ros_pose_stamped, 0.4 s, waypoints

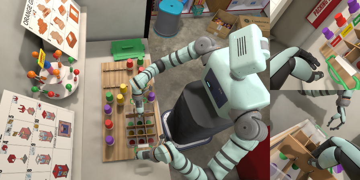R 492 -16 132, -1 10 -99, 19 98 10, 0, tips 13 33 104, 18 43 106, 3 44 105. L 545 211 164, -1 0 -100, -99 15 0, 14, tips 12 -26 105, 18 -52 105, 3 -53 105. Base. Camera 617 286 1109, -12 -42 -90, -97 25 1
right_pose: {position: {x: 0.4919, y: -0.0164, z: 0.1316}, orientation: {x: -0.093, y: -0.994, z: -0.051, w: 0.007}}
right_gripper: {position: 0.0000}
right_thumb: {thumb_x: 0.0130, thumb_y: 0.0330, thumb_z: 0.1043}
right_index: {index_x: 0.0181, index_y: 0.0434, index_z: 0.1057}
right_middle: {middle_x: 0.0032, middle_y: 0.0444, middle_z: 0.1053}
left_pose: {position: {x: 0.5450, y: 0.2112, z: 0.1637}, orientation: {x: 0.652, y: -0.758, z: 0.000, w: 0.003}}
left_gripper: {position: 0.0139}
left_thumb: {thumb_x: 0.0125, thumb_y: -0.0261, thumb_z: 0.1046}
left_index: {index_x: 0.0180, index_y: -0.0523, index_z: 0.1051}
left_middle: {middle_x: 0.0033, middle_y: -0.0530, middle_z: 0.1053}
base: {forward: 0.0000, left: 0.0000, turn_left: 0.000}

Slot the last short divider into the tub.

right_pose: {position: {x: 0.4931, y: -0.0173, z: 0.0841}, orientation: {x: -0.081, y: -0.995, z: -0.055, w: 0.011}}
right_thumb: {thumb_x: 0.0143, thumb_y: 0.0455, thumb_z: 0.0995}
right_index: {index_x: 0.0165, index_y: 0.0351, index_z: 0.1027}
right_middle: {middle_x: 0.0038, middle_y: 0.0413, middle_z: 0.1037}
left_pose: {position: {x: 0.5451, y: 0.2114, z: 0.1634}, orientation: {x: 0.654, y: -0.757, z: 0.000, w: 0.004}}
left_gripper: {position: 0.0141}
left_thumb: {thumb_x: 0.0126, thumb_y: -0.0265, thumb_z: 0.1047}
left_index: {index_x: 0.0180, index_y: -0.0522, index_z: 0.1051}
left_middle: {middle_x: 0.0033, middle_y: -0.0532, middle_z: 0.1052}
base: {forward: -0.0001, left: -0.0003, turn_left: 0.000}
